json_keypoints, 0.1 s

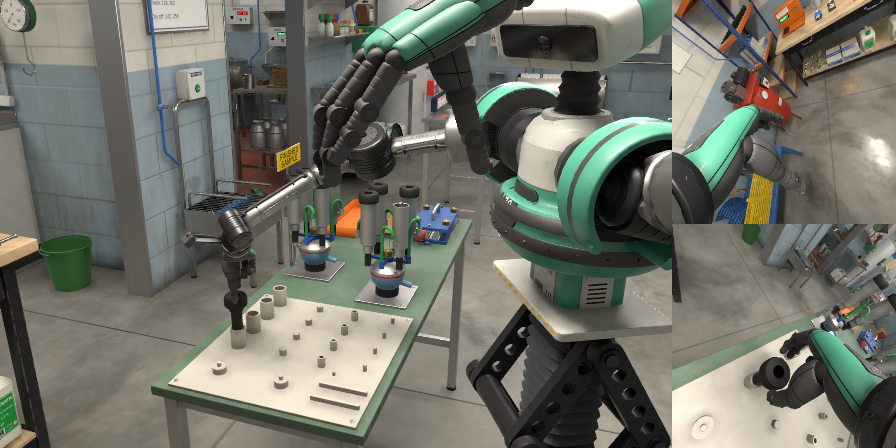R 581 -423 150, -1 -1 -100, 5 -100 1, 63, tips 15 8 124, 24 85 125, 6 86 126, -10 40 66, -21 39 59. L 382 458 668, 0 1 -100, -100 0 0, 96, tips 15 12 123, 21 -106 124, 4 -106 125, -13 -107 122, -28 -104 102. Base. Camera 486 902 780, -11 -94 -34, -99 11 -1
{"right": {"points": [582.3, -422.7, 269.6, 578.7, -382.1, 149.4, 582.8, -464.8, 149.8], "thumb": [15.0, 7.7, 124.5], "index": [23.5, 85.3, 125.4], "middle": [6.1, 85.6, 125.6], "ring": [-9.8, 40.3, 65.7], "little": [-20.9, 39.1, 59.1]}, "left": {"points": [382.1, 457.8, 788.4, 323.9, 458.5, 668.4, 439.9, 458.4, 668.3], "thumb": [15.0, 12.0, 123.1], "index": [21.1, -105.7, 124.2], "middle": [4.0, -106.2, 125.3], "ring": [-12.6, -106.9, 121.5], "little": [-28.2, -104.4, 102.2]}, "base": [0.0, 0.0, 0.000]}

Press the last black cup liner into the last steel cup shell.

{"right": {"points": [583.0, -422.3, 255.2, 579.5, -381.8, 135.0, 583.7, -464.2, 135.4], "thumb": [15.2, 7.8, 124.5], "index": [23.6, 85.9, 125.4], "middle": [6.3, 85.9, 125.5], "ring": [-9.9, 40.4, 65.8], "little": [-21.4, 39.3, 58.7]}, "left": {"points": [382.0, 457.4, 788.5, 323.9, 458.2, 668.6, 439.9, 458.0, 668.5]}}
